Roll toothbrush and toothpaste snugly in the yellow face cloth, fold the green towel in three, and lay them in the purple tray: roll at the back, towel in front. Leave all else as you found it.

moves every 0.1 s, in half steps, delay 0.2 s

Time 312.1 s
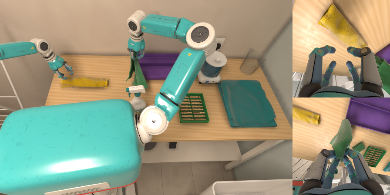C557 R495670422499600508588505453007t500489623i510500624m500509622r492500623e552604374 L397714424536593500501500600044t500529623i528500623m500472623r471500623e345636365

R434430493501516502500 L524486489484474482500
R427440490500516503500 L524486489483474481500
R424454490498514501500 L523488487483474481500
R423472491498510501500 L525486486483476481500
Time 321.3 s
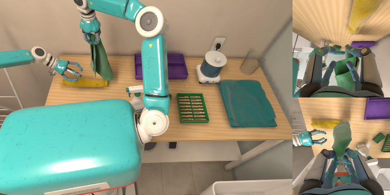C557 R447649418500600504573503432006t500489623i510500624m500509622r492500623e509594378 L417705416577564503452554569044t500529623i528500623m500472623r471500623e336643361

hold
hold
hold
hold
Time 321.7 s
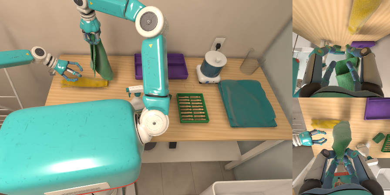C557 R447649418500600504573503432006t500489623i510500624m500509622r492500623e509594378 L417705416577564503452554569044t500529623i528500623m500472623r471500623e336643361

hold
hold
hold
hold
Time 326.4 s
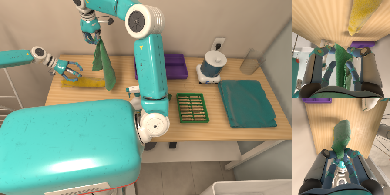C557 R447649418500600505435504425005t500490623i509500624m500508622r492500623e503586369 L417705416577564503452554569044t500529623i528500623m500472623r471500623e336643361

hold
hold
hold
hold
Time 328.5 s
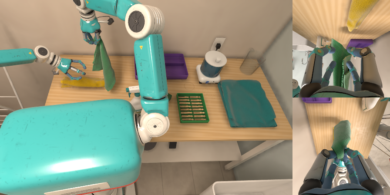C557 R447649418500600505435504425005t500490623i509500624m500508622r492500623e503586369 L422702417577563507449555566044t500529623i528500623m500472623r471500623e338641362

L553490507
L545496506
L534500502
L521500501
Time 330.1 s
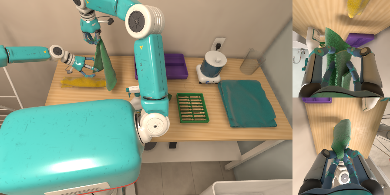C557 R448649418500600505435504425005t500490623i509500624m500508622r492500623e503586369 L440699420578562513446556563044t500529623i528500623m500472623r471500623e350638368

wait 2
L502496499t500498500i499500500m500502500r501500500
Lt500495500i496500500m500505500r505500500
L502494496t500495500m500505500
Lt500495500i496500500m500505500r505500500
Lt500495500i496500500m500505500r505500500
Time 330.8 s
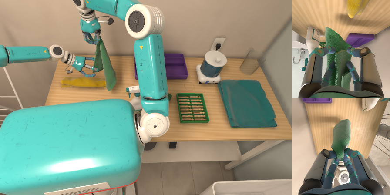C557 R447649418500600505435504425005t500490623i509500624m500508622r492500623e503586369 L441699421578562513446556563042t500528623i528500623m500472623r472500623e350638368

Lt500495500i496500500m500505500r505500500
Lt500495500i496500500m500505500r505500500
Lt500495500i496500500m500505500r505500500
Lt500495500i496500500m500505500r505500500
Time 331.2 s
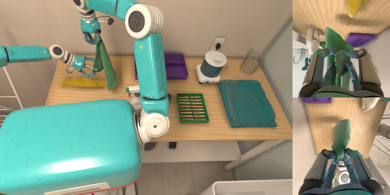C557 R447649418500600505435504425005t500490623i509500624m500508622r492500623e503586369 L441698420578562513446556563028t500520623i522500623m500479623r479500623e350637368

Lt500495500i496500500m500506500r505500500
Lt500495500i496500500m500506500r505500500
Lt500495500i495500500m500506500r505500500
Lt500495500i495500500m500506500r505500500
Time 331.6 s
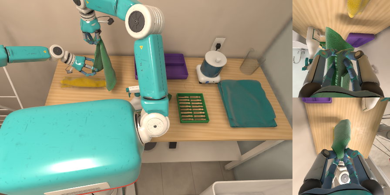C557 R447649418500600505435504425005t500490623i509500624m500508622r492500623e503586369 L441698420578562513446556563016t500514623i518500623m500485624r484500623e350637368

L502496499t500495500i495500500m500506499r506500500
Lt500494499i495500500m500507499r506500499
Lt500494499i495500500m500508499r508500499
Lt500493499i494500500m500508500r509500499
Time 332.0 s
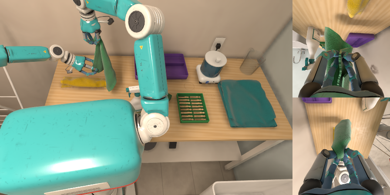C557 R447649418500600505435504425005t500490623i509500624m500508622r492500623e503586369 L441698420578562513446556563006t500509624i513500623m500489625r488500624e350637368

Lt500498499i493500499m500504498r511500500
Lt500498498i491500499r509500499
Lt500490495i489500495m500516493r516500492
Lt500479488i475500482m500531481r530500478
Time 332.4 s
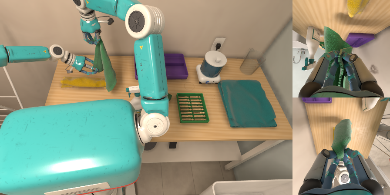C557 R447649418500600505435504425005t500490623i509500624m500508622r492500623e503586369 L441698420578562513446556563005t500508626i512500625m500489627r489500627e351637368

Lt500471479i465500468m500542466r541500463
Lt500470476i463500464m500544460r543500458
hold
hold
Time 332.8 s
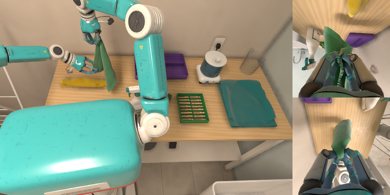C557 R447649418500600505435504425005t500490623i509500624m500508622r492500623e503586369 L441698420578562513446556563002t500506624i508500624m500491626r492500627e351637368

hold
hold
hold
R500498497500498500500 L495496496500500503500
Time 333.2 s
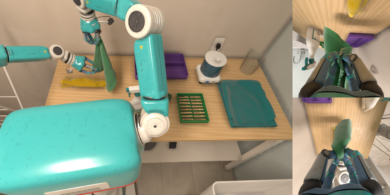C557 R447649418500600505435504425005t500490623i509500624m500508622r492500623e503586369 L441698420578562513446556563001t500506624i508500624m500491626r492500626e351637368

R499498496500492500500 L488494497499500506500
R498498497500484500500 L479492496499500508500
R496498498500476500500 L472488496499500511500
R496500498500470500500 L462486496498500514500
R496502498500466500500 L456484496498500517500
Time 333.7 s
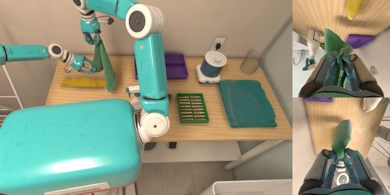C557 R447649418500600505440504420005t500490623i509500624m500508622r492500623e503587370 L438698420575564512444554563001t500506624i508500624m500491626r492500626e350635367

R495502496499462498500 L455484494497502520500
R495500496499462498500 L455484494497502520500
R493502498500462500500 L456484496496500518500
R496506498500464500500 L458484494496500518500
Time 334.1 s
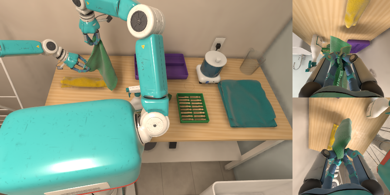C557 R446650418499600504461503408005t500490623i509500624m500508622r492500623e504589372 L429695420567573511438548562001t500506624i508500624m500491626r492500626e349626364

R496506498502464499500 L461484495497502520500
R495508496500462497500 L462482496497502520500
R495508496499462498500 L462482496497502520500
R493510498500462500500 L462482496497502520500
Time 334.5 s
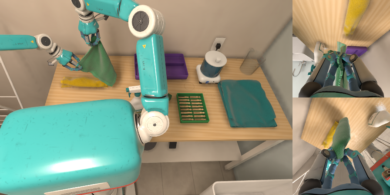C557 R445651418499600504485503401005t500490623i509500624m500508622r492500623e505591374 L421693419558581509433541561001t500506624i508500624m500491626r492500626e349619362

R494510499500464500500 L464480495498502517500
R495512496499464498500 L465482494498502517500e511470489
R495512496499462498500 L466482496497502520500e516472491
R495514496500462500500 L469482496497502520500e514476492
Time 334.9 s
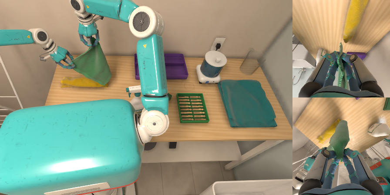C557 R444654418498600503513503401005t500490623i509500624m500508622r492500623e505594377 L412690418546589506428533562001t500506624i508500624m500491626r492500626e350613359

R495514496500464500500 L471482495499502518500
R496518498502464499500 L471482495499502518500
R493518498502462499500r535500467 L474482495497502520500
R493518498500462500500e496512508 L474482495497504520500
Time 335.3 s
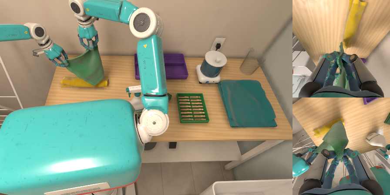C557 R442658418498600502543502410005t500490623i509500624m500508622r492500623e505597380 L403686418532595504425523562001t500506624i508500624m500491626r492500626e353607357

R496520498499462498500 L474484495499504518500
R495520496499464498500 L474484495499502518500
R493520498500464500500 L476484495497502520500
R496522498500462500500 L480482497499504518500
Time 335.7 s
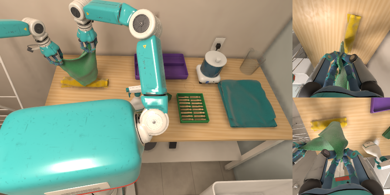C557 R441662418499600501566502425005t500490623i509500624m500508622r492500623e504600382 L397683417519598502424513564001t500505624i508500624m500491626r492500626e356603356

R496526498500462500500 L484484495499504518500
R493528498502462499500 L484484495499504518500
R494526495500464497500 L485484497499504518500e508498501
R495526496499464498500 L485486497499504518500e507500502
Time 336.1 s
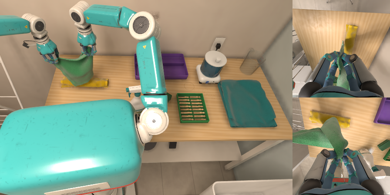C557 R440668418499600500584501446005t500490623i509500624m500508622r492500623e504604384 L392681416505600501424503565001t500505624i508500624m500491626r492500626e359600355

R496524498500466500500 L485488497498504517500
R497520500500472500500 L489488496498502514500
R498512497500480500500 L494488495500502510500
R498508497500488500500 L496492495500502507500
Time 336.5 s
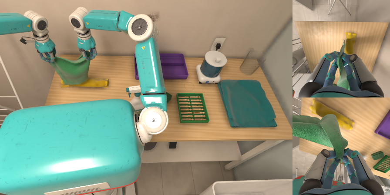C557 R438674418500600500595500470005t500490623i509500623m500508622r492500623e503608387 L388678416492600500426494567001t500505624i508500624m500491626r492500626e362600355

R498502497500494500500 L498496497
hold
hold
hold
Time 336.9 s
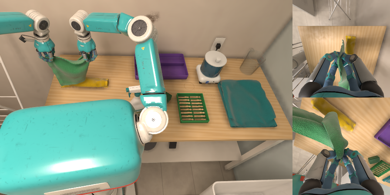C557 R438677418500600499598500480005t500490623i509500623m500508622r492500623e502610388 L387677416486599500427490568001t500505624i508500624m500491626r492500626e364599355

hold
hold
hold
hold
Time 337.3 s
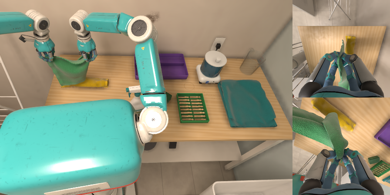C557 R438677418500600499598500480005t500490623i509500623m500508622r492500623e502610388 L387677416486599500427490568001t500505624i508500624m500491626r492500626e364599355

hold
hold
hold
R500498497498502501500 L500494497
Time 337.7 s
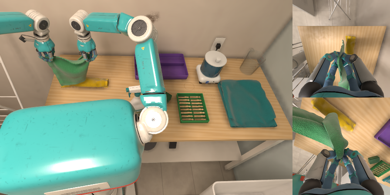C557 R438677418500600499598500480005t500490623i509500623m500508622r492500623e502610388 L387677416486599499427490568001t500505624i508500624m500491626r492500626e364599355

R500498497497506502500 L500488497500500503500
R500500497492512503500 L503482498501500504500
R499502498490520503500 L505476496501500504500
R499504498485526504500 L505470496499500506500
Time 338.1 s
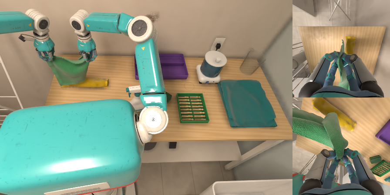C557 R438677418499600498598500478005t500490623i509500623m500508622r492500623e503610388 L387676416486599499427490568001t500505624i508500624m500491626r492500626e364598355

R499506498484528505500 L506466498500500507500
R500506497483530508500 L506464498500500507500
R500504497483530508500 L506464498500500507500e506496498
R499504498482530506500 L505466496499502508500e500502500
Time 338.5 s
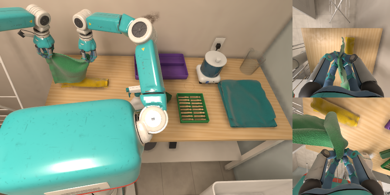C557 R437679418494599487591500458005t500490623i509500623m500508622r492500623e503613390 L388670416481598500428486568001t500505624i508500624m500491626r492500626e366596354

R494506499482530506500 L502470496
R492510499482530506500 L503470498499500506500
R490510497482532506500e502512506 L508470497500500507500
R489510496482532506500 L508474497499500508500
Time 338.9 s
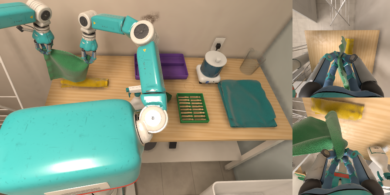C557 R436680417485596476579497439005t500490623i509500624m500508622r492500623e505617391 L388663415477597499429484568001t500505624i508500624m500491626r492500626e367596353

R486508495485530507500 L505474496500500507500
R486510498483530508500 L505476496500500507500
R486510498483530508500 L505474496500500507500
R486512498482532506500 L505476496500500507500
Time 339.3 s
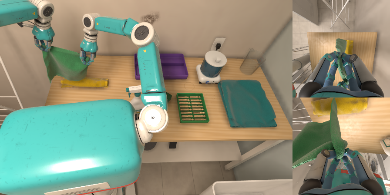C557 R433683417474592469563492423005t500490623i509500624m500508622r492500623e505620393 L390658415471596499430480568001t500505624i508500624m500491626r492500626e371594353

R482512496482532506500 L505478496500500507500
R479512496482530506500 L505480496499500508500
R479512496483530508500 L506482498
R478512497483532508500 L505484496499500506500
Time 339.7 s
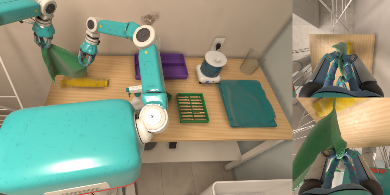C557 R429686417462586464545483412005t500490623i509500624m500508622r492500623e507624394 L390654415466594499431476568001t500505624i508500624m500491626r492500626e374593352

R478510497482532506500 L505484496500500507500
R476512495482530506500 L505482496500500507500
R476514495484530505500 L505484496500500507500
R475514494484532505500 L503486498500500507500
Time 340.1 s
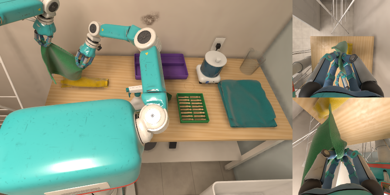C557 R424689416450579463525473407005t500490623i509500624m500508622r492500623e508628396 L391651415462592499432473568001t500505624i508500624m500491626r492500626e377592352

R474514495482532506500 L503488498500500507500
R472512496482530506500 L505488496500500507500
R472514496482530506500 L505488496500500507500r542500459
R472514496482532506500 L505488496500500507500
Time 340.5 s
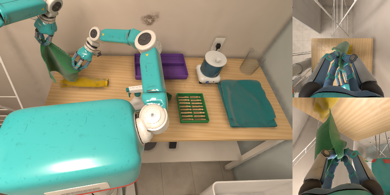C557 R418691416440573466507463407004t500490623i509500624m500508622r492500623e509631396 L392649415458591498433470568001t500505624i508500624m500491626r492500626e380592352

R471514495482532506500 L505490496500500507500
R475514494484528505500 L505490496499500506500
R478514494485524504500 L502490496499500506500
R485512497490518503500 L502490496
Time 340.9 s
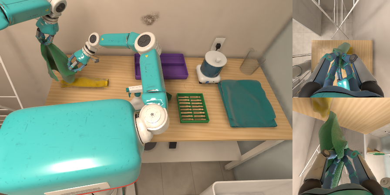C557 R411693416429565472489451413004t500490623i509500623m500508622r492500623e509634397 L393648414453588498435466568001t500505624i508500624m500491626r492500626e383592352

R492510496493510500500
hold
R500508497499502498500
R502506499499502498500
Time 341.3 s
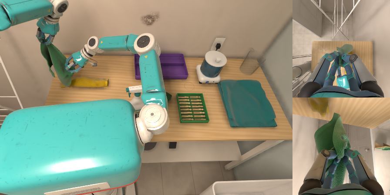C557 R407695415424561477480445419004t500490623i509500623m500508622r492500623e508636397 L393648414450587498436465568001t500505624i508500624m500491626r492500627e384593353

R503506498 L500492497500502500500
hold
hold
hold
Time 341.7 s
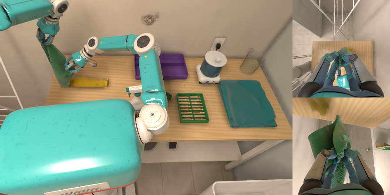C557 R407695415424561478479444420004t500490623i509500623m500508622r492500623e508636397 L393648414450587498436465569001t500505624i508500624m500491626r492500627e384593353

hold
hold
hold
hold
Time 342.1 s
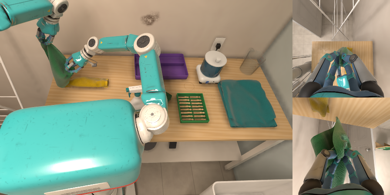C557 R407695415424561478479444420004t500490623i509500623m500508622r492500623e508636397 L393648414450587498436465569001t500505624i508500624m500491626r492500627e384593353

R504508499t500525481i464500467m500469472r535500468
R506510498t500516488i474500479m500479482r524500480
R506512498t500497497i498500494m500501496r500500495
R506514498t500483500i517500499m500519501r482500500
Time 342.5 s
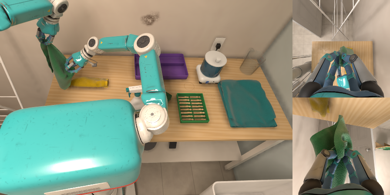C557 R407695415424561478479444419004t500490623i509500623m500508622r492500623e508636397 L393648414450587498436465569001t500505624i508500624m500491626r492500627e384593353

R506516498t500481501i520500500m500522502r478500501
R508516497t500480503i520500501m500522503r477500502
R506506498t500491501i510500501m500509501r489500501
R506504498t500499500i502500500m500502500r498500500
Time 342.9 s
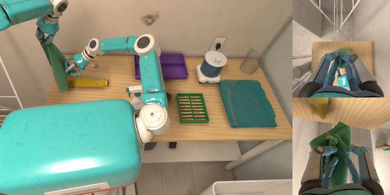C557 R408698415424561477479444420037t500474623i524500622m500524622r476500623e508637397 L393647414450587498436464568001t500505624i508500624m500491626r492500626e384592352

R509506498t500503500i499500500
R512510499i498500500
R514512499m500499500
R516512498
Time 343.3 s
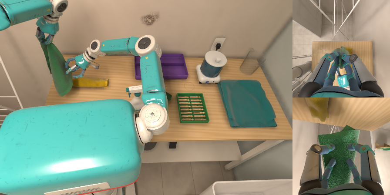C557 R410700415424561477479444420046t500470623i530500623m500530623r470500623e509638398 L393647414450587498436465569001t500505624i508500624m500491626r492500626e384592352

R523514497
R532516498
R541518501
R547520499
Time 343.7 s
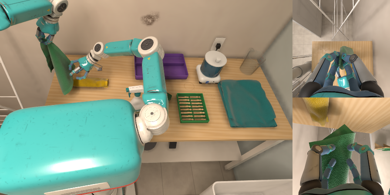C557 R414704415425562477479444420044t500471623i529500623m500529623r471500623e513640398 L393647414450587498436465569001t500505624i508500624m500491626r492500626e384593352

R540516500
R527510499
R513502497 L500496497
hold
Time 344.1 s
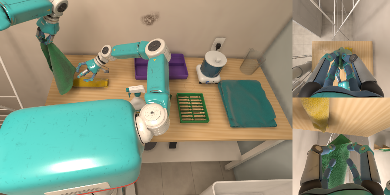C557 R422708416424561477479444420044t500471623i529500623m500529623r471500623e520642398 L393647414450587498436465569001t500505624i508500624m500491626r492500626e384593352

hold
hold
hold
hold
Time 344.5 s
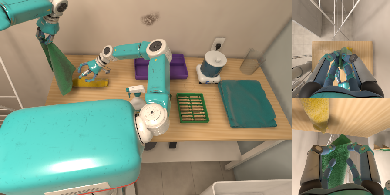C557 R424708416424561477479444420044t500471623i529500623m500529623r471500623e522643398 L393647414450587498436465569001t500505624i508500624m500491626r492500626e384593352

hold
hold
hold
hold
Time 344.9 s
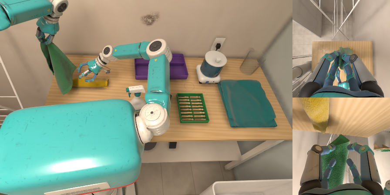C557 R424708416425561477479444420044t500471623i529500623m500529623r471500623e522643398 L393647414450587498436465569001t500505624i508500624m500491626r492500626e384593352

hold
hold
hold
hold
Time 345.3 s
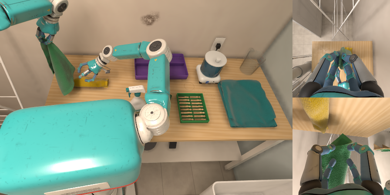C557 R424708416425561477479444420044t500471623i529500623m500529623r471500623e522643398 L393647414450587498436465569001t500505624i508500624m500491626r492500626e384593352

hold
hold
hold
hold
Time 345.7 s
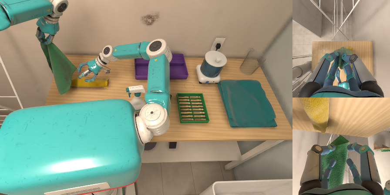C557 R424708416425561477479444420044t500471623i529500623m500529623r471500623e522643398 L393647414450587498436465569001t500505624i508500624m500491626r492500626e384593352

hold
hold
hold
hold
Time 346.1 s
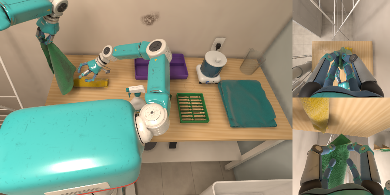C557 R424708416425561477479444420044t500471623i529500623m500529623r471500623e522643398 L393647414450587498436465569001t500505624i508500624m500491626r492500626e384593352

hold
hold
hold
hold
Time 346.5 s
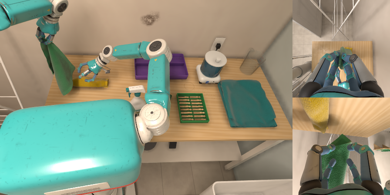C557 R424708416425561477479444420044t500471623i529500623m500529623r471500623e522643398 L393647414450587498436465569001t500505624i508500624m500491626r492500626e384593352

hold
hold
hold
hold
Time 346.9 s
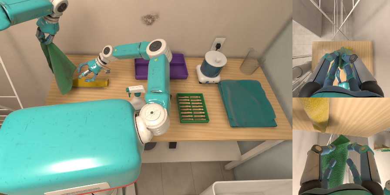C557 R424708416425561477479444420044t500471623i529500623m500529623r471500623e522643398 L393647414450587498436465569001t500505624i508500624m500491626r492500626e384593352

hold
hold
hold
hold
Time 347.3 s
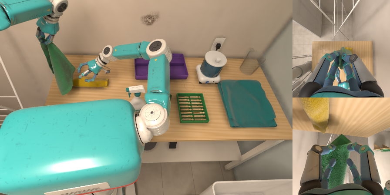C557 R424708416425561477479444420044t500471623i529500623m500529623r471500623e522643398 L393647414450587498436465569001t500505624i508500624m500491626r492500626e384593352

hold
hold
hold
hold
